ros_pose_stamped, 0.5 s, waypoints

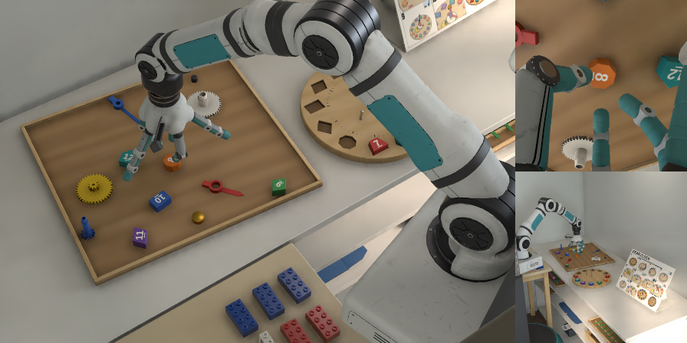R 676 80 67, 0 0 -100, 93 -36 0, 38, tips 0 -27 146, 110 -35 132, 16 22 146, -16 22 146, -110 -35 132. Base. Camera -101 772 1316, 38 -48 -79, -77 -64 2
pose: {position: {x: 0.6757, y: 0.0801, z: 0.0673}, orientation: {x: 0.823, y: 0.568, z: 0.000, w: 0.001}}
gripper: {position: 0.0381}
thumb: {thumb_x: 0.0000, thumb_y: -0.0270, thumb_z: 0.1463}
index: {index_x: 0.1096, index_y: -0.0353, index_z: 0.1322}
middle: {middle_x: 0.0158, middle_y: 0.0218, middle_z: 0.1464}
ring: {ring_x: -0.0160, ring_y: 0.0220, ring_z: 0.1461}
little: {little_x: -0.1102, little_y: -0.0355, little_z: 0.1318}
base: {forward: 0.0000, left: 0.0000, turn_left: 0.000}

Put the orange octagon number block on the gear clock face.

pose: {position: {x: 0.6757, y: 0.0799, z: 0.0273}, orientation: {x: 0.823, y: 0.568, z: 0.000, w: 0.001}}
gripper: {position: 0.0382}
thumb: {thumb_x: 0.0000, thumb_y: -0.0278, thumb_z: 0.1462}
index: {index_x: 0.1133, index_y: -0.0364, index_z: 0.1285}
middle: {middle_x: 0.0161, middle_y: 0.0219, middle_z: 0.1472}
ring: {ring_x: -0.0161, ring_y: 0.0221, ring_z: 0.1461}
little: {little_x: -0.1137, little_y: -0.0365, little_z: 0.1282}
base: {forward: 0.0001, left: 0.0000, turn_left: 0.000}
